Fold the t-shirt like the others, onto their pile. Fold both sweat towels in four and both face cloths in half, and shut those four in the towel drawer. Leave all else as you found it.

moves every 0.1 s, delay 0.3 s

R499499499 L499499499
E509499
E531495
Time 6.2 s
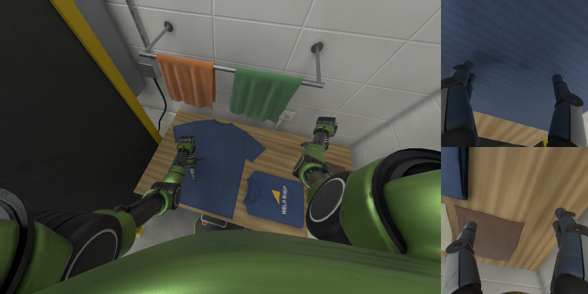C562 R639709347500600500490500600126t500425646i512574647m488574647e588637295 L456737337500600500509500400126t500575645i512426647m488426647e448649274 E494561

E563489
E596483
E624478
E641476
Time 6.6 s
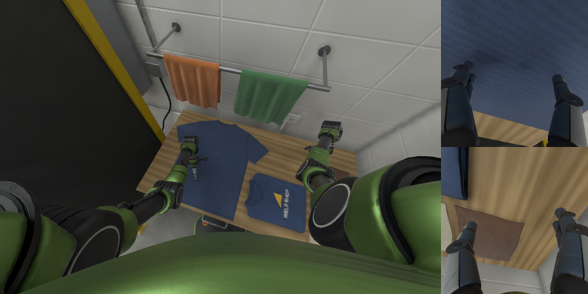C561 R646710337500600500497500600126t500425646i512574647m488574647e592637289 L463737340500600500503500400126t500575645i512426647m488426647e451649278 E498561

E647475
E640476
E620479
E590484
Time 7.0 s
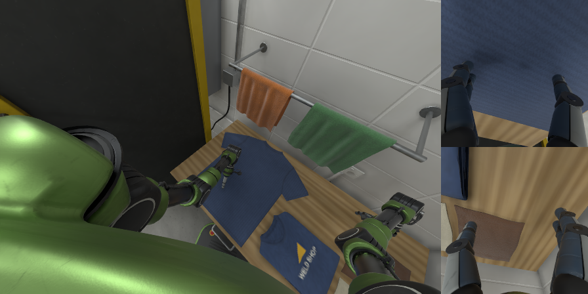C556 R680711250500600500547500588126t500425646i512574647m488574647e609638235 L522739343500600500453500412126t500575645i512426647m488426647e480651295 E528555

E554491
hold
hold
hold
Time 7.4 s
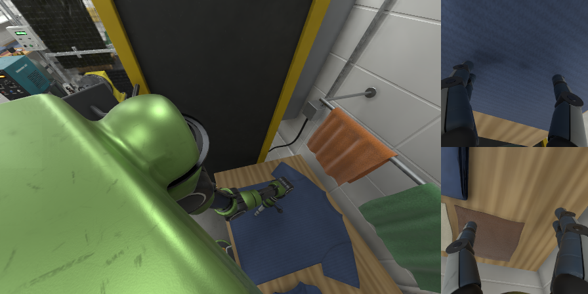C550 R666713157500600500585500553126t500425646i512574647m488574647e597640179 L576741316500600500415500447126t500575645i512426647m488426647e516653296 E558550

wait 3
E499500
E488500
E466500
E438500
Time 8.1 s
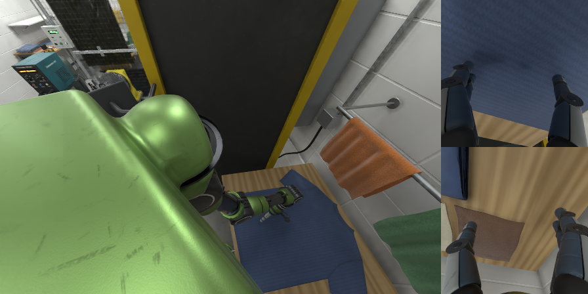C550 R664713152500600500587500550126t500425646i512574647m488574647e595640176 L578741314500600500413500450126t500575645i512426647m488426647e518653295 E560550

E408500
E381500
E359500
E343500
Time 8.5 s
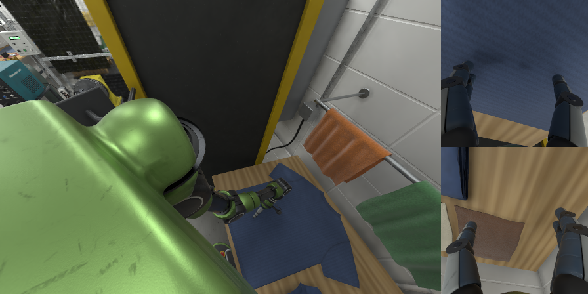C550 R674713179500600500577500563126t500425646i512574647m488574647e603640192 L564741325500600500423500437126t500575645i512426647m488426647e507653297 E551550

E333500
E330500
E335500
E347500
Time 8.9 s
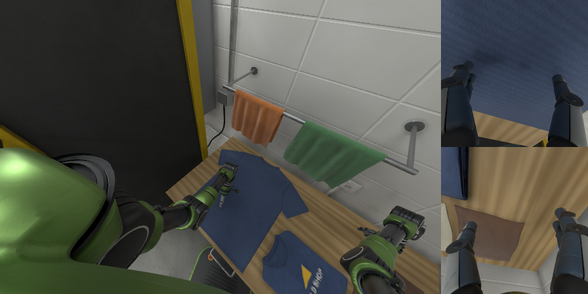C550 R666713301500600500519500598126t500425646i512574647m488574647e603640265 L488741343500600500481500402126t500575645i512426647m488426647e462653285 E511550

E365500
E389500
E418500
E449500
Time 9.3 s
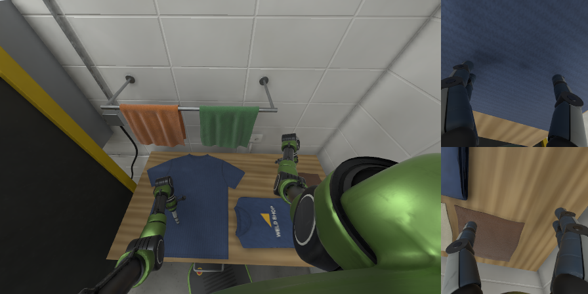C550 R584713388500600500453500588126t500425646i512574647m488574647e557640321 L419741309500600500547500412126t500575645i512426647m488426647e435653248 E472550

hold
hold
hold
hold
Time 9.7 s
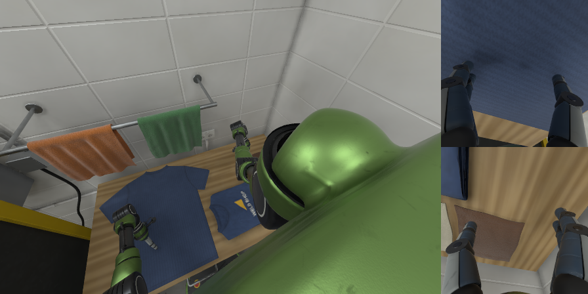C550 R536713405500600500430500572126t500425646i512574647m488574647e529640333 L400741283500600500570500428126t500575645i512426647m488426647e433653228 E456550

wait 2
R500495496505495501500t500502500i500498500m500498500 L502491500505505503500t500497500i500503500m500503500
R501491493510490503500t500511500i500489500m500489500 L503483501510511506500t500489500i500511500m500511500
R501487490513485504500t500512500i500488500m500488500 L505476501513515509500t500488500i500512500m500512500
R501485489515484504500t500511499i500489499m500489499 L506473501515517510500t500489500i500511500m500511500
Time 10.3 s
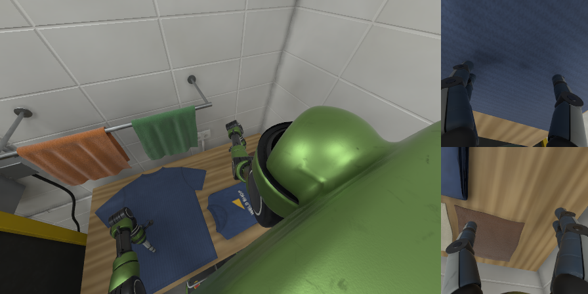C550 R534713405500600501429500570126t500425646i512573647m488573647e528641332 L399740281499600501570501429126t500575646i512427647m488427647e433653227 E455550

R501485490516483504500t500510499i500490499m500490499 L506473501515517510500t500489500i500511500m500511500
R500487490515483503500t500511500i500489500m500489500 L506474501515517510500t500489500i500511500m500511500
R499487492514483502500t500512500i500488500m500488500 L506476501513518510500t500489500i500511500m500511500
R499487492512484501500t500513500i500487500m500487500 L506477501510520510500t500489500i500511500m500511500
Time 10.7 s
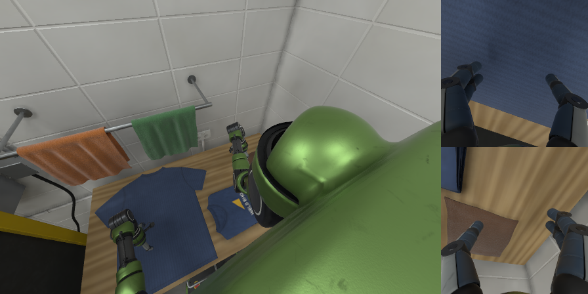C550 R534710404495599513420488559105t500438646i512560647m488560647e529648322 L400734283492599514558516420106t500562646i512439647m488439647e440657219 E455550

R499487493509485500500t500512500i500488500m500488500 L507478501505521509500t500489500i500511500m500511500
R499488493506486498500t500512500i500488500m500488500 L508478501502522509500t500489500i500511500m500511500
R498489493505486497500t500512500i500488500m500488500 L508479501499523509500t500489500i500512500m500512500
R497489494504486497500t500504500i500498500m500498500 L508480501498523509500t500488500i500512500m500512500
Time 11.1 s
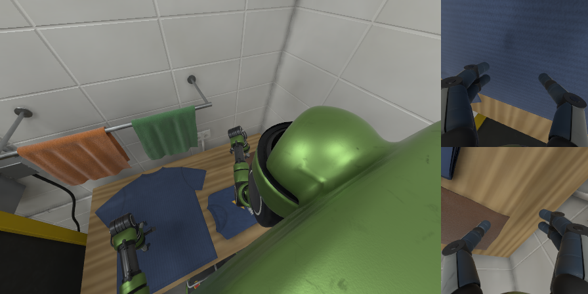C550 R533706402489596527410479539073t500454645i512545646m488545646e530655308 L402725284486594530536533413076t500547646i512454647m488454647e448659208 E455550

R497489493504486497500t500509498i500493499m500493499 L508481501497524509500t500496499i500503499m500503499
R498489494504487496500t500503500i500497500m500497500 L508481500497523509500t500484497i500512498m500512498
R498489493504487496500t500505500i500495500m500495500 L509481501498523509500t500497499i500502499m500502499
R497489494504487496500t500504500i500497500m500497500 L509481500498523509500t500487497i500511498m500511498
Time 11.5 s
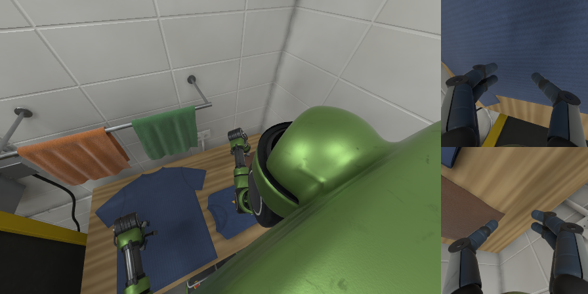C550 R533702400487595529405480524056t500464645i512536646m488536646e530656303 L405719285485593533510534407052t500535646i512466647m488466647e450660205 E455550

R497489494504487497500t500516496i500488498m500488498 L509482500498524510500t500504501i500499501m500499501
R497489494504486497500t500504500i500496500m500496500 L510483500498524510500
R497489494504486497500t500497501i500500501m500500501 L510483501498524510500
R497490494504486496500 L510483500497523509500
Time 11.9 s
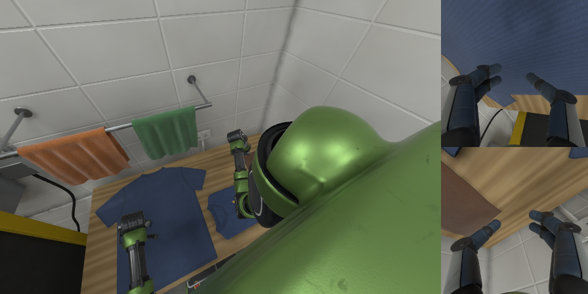C550 R532699399487594531402483509042t500471644i512530646m488530646e530658298 L407713285484593534482531407035t500525644i512473645m488473645e452660203 E455550

R496490494504487496500 L511483500497523509500
R496489494504487496500 L511482500497523509500
R496489494504487496500 L512482500497523508500
R497488494503487496500 L512483500496524507500
